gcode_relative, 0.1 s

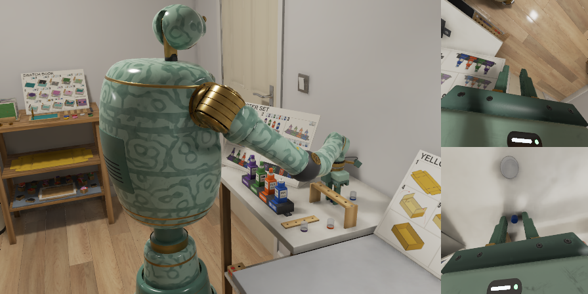R 558 -215 13, 0 1 -100, -26 -97 -1, 31. L 420 379 177, 0 -1 -100, -14 99 -1, 24. Base. Camera -541 -1064 691, 55 77 -33, 81 -59 -3

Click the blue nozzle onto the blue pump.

T1 G91 G1 X0.0 Y0.0 Z0.0 A0.0 B0.0 C0.0 S0.0
